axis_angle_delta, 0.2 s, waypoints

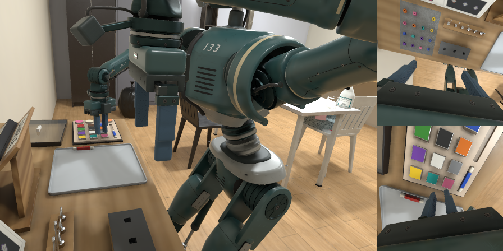R 346 -344 52, -2 5 -100, -84 -54 -1, 21. L 333 316 309, 0 0 -100, 0 -100 0, 110. Base. Camera 428 661 455, -38 -86 -34, -92 37 9

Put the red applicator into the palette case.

right position: 2.7 2.7 0.0; rotation: -0.04 -0.04 1.00 17.0
left position: 0.0 0.0 0.1
base: 0.0 0.0 0.0
